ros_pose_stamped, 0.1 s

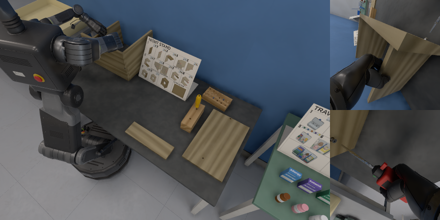R 337 197 95, 37 89 -27, -8 -26 -96, 0, tips 17 33 120, 21 48 119, 5 42 118, -12 48 119, -29 69 109. L 610 50 184, 48 -18 -86, 47 88 8, 9, tips 16 -35 124, 21 -60 125, 3 -58 125, -13 -55 122, -28 -56 109. Base. Camera -524 -725 1050, 55 14 -83, 24 -97 0
right_pose: {position: {x: 0.3372, y: 0.1973, z: 0.0946}, orientation: {x: -0.784, y: 0.145, z: -0.129, w: 0.589}}
right_gripper: {position: 0.0000}
right_thumb: {thumb_x: 0.0168, thumb_y: 0.0330, thumb_z: 0.1201}
right_index: {index_x: 0.0205, index_y: 0.0482, index_z: 0.1189}
right_middle: {middle_x: 0.0050, middle_y: 0.0418, middle_z: 0.1181}
right_ring: {ring_x: -0.0116, ring_y: 0.0479, ring_z: 0.1187}
right_little: {little_x: -0.0288, little_y: 0.0686, little_z: 0.1092}
left_pose: {position: {x: 0.6099, y: 0.0503, z: 0.1841}, orientation: {x: 0.246, y: 0.932, z: -0.029, w: 0.263}}
left_gripper: {position: 0.0089}
left_thumb: {thumb_x: 0.0162, thumb_y: -0.0349, thumb_z: 0.1238}
left_index: {index_x: 0.0215, index_y: -0.0599, index_z: 0.1251}
left_middle: {middle_x: 0.0035, middle_y: -0.0576, middle_z: 0.1254}
left_ring: {ring_x: -0.0125, ring_y: -0.0554, ring_z: 0.1215}
left_little: {little_x: -0.0279, little_y: -0.0557, little_z: 0.1091}
base: {forward: 0.0000, left: 0.0000, turn_left: 0.000}

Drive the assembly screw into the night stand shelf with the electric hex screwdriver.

right_pose: {position: {x: 0.3437, y: 0.1933, z: 0.0941}, orientation: {x: -0.785, y: 0.133, z: -0.126, w: 0.592}}
right_thumb: {thumb_x: 0.0178, thumb_y: 0.0710, thumb_z: 0.1001}
right_index: {index_x: 0.0198, index_y: 0.0368, index_z: 0.1136}
right_middle: {middle_x: 0.0050, middle_y: 0.0412, middle_z: 0.1188}
right_ring: {ring_x: -0.0116, ring_y: 0.0476, ring_z: 0.1186}
right_little: {little_x: -0.0280, little_y: 0.0658, little_z: 0.1091}
left_pose: {position: {x: 0.6107, y: 0.0507, z: 0.1840}, orientation: {x: 0.244, y: 0.933, z: -0.028, w: 0.264}}
left_gripper: {position: 0.0000}
left_thumb: {thumb_x: 0.0224, thumb_y: -0.0838, thumb_z: 0.0908}
left_index: {index_x: 0.0192, index_y: -0.0319, index_z: 0.1110}
left_middle: {middle_x: 0.0049, middle_y: -0.0413, middle_z: 0.1171}
left_ring: {ring_x: -0.0116, ring_y: -0.0484, ring_z: 0.1186}
left_little: {little_x: -0.0278, little_y: -0.0556, little_z: 0.1091}
base: {forward: 0.0000, left: 0.0001, turn_left: 0.000}
